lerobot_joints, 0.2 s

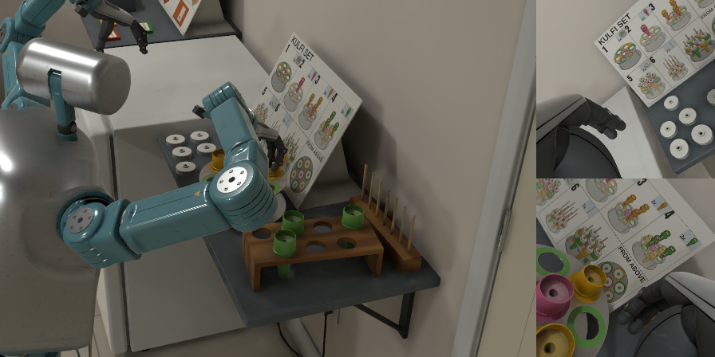R joints 142 41 -95 117 85 -78 66, 537 -119 158, 1 -1 -100, 98 21 1, 48, tips 15 15 124, 22 78 125, 4 79 125. L joints 163 76 -81 120 107 -109 48, 394 338 274, 0 0 -100, -100 0 0, 96, tips 15 12 123, 21 -106 124, 4 -106 125. Torso joints 113. Base. Camera -169 -1404 1055, 42 74 -53, 88 -48 3
{"right_j1.pos": 142.0, "right_j2.pos": 41.2, "right_j3.pos": -94.5, "right_j4.pos": 117.2, "right_j5.pos": 85.5, "right_j6.pos": -78.2, "right_j7.pos": 66.2, "right_grip.pos": 50, "right_thumb_x.pos": 15.0, "right_thumb_y.pos": 15.1, "right_thumb_z.pos": 124.3, "right_index_x.pos": 21.7, "right_index_y.pos": 77.9, "right_index_z.pos": 125.1, "right_middle_x.pos": 3.6, "right_middle_y.pos": 78.9, "right_middle_z.pos": 125.3, "left_j1.pos": 163.0, "left_j2.pos": 76.0, "left_j3.pos": -81.1, "left_j4.pos": 120.2, "left_j5.pos": 106.9, "left_j6.pos": -109.3, "left_j7.pos": 47.5, "left_grip.pos": 100, "left_thumb_x.pos": 15.1, "left_thumb_y.pos": 12.0, "left_thumb_z.pos": 123.1, "left_index_x.pos": 21.2, "left_index_y.pos": -105.7, "left_index_z.pos": 124.2, "left_middle_x.pos": 4.1, "left_middle_y.pos": -106.2, "left_middle_z.pos": 125.3, "t1.pos": 112.9, "forward.pos": 0.0, "left.pos": 0.0, "turn_left.pos": 0.0}

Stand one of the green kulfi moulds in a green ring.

{"right_j1.pos": 143.6, "right_j2.pos": 48.7, "right_j3.pos": -97.6, "right_j4.pos": 119.0, "right_j5.pos": 84.8, "right_j6.pos": -79.8, "right_j7.pos": 66.5, "right_grip.pos": 51, "right_thumb_x.pos": 15.2, "right_thumb_y.pos": 15.3, "right_thumb_z.pos": 124.3, "right_index_x.pos": 21.6, "right_index_y.pos": 78.1, "right_index_z.pos": 125.2, "right_middle_x.pos": 3.6, "right_middle_y.pos": 78.9, "right_middle_z.pos": 125.2, "left_j1.pos": 163.0, "left_j2.pos": 75.9, "left_j3.pos": -81.1, "left_j4.pos": 120.2, "left_j5.pos": 106.9, "left_j6.pos": -109.4, "left_j7.pos": 47.5, "left_grip.pos": 100, "left_thumb_x.pos": 15.1, "left_thumb_y.pos": 12.0, "left_thumb_z.pos": 123.1, "left_index_x.pos": 21.2, "left_index_y.pos": -105.7, "left_index_z.pos": 124.2, "left_middle_x.pos": 4.1, "left_middle_y.pos": -106.2, "left_middle_z.pos": 125.3, "t1.pos": 112.6, "forward.pos": 0.1, "left.pos": 0.0, "turn_left.pos": 0.0}
